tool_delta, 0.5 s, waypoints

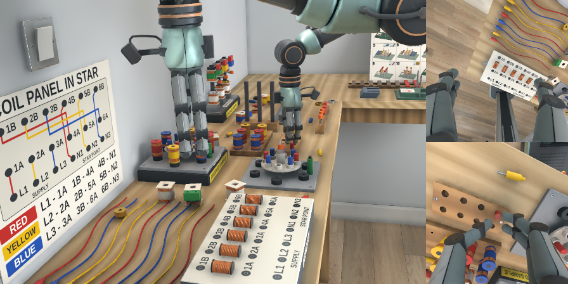R 194 437 1288, 0 100 0, 15 0 -99, 15, tips 0 -17 145, 12 16 146, -12 15 146. L -46 207 664, 0 100 0, -13 0 99, 126, tips 0 75 145, 12 -74 147, -12 -74 147. Base. Camera 1288, -2 32 95, 100 5 0

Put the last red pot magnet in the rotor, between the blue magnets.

R500500517500500500501t500501500i500500500m500500499 L500500500 B500500500
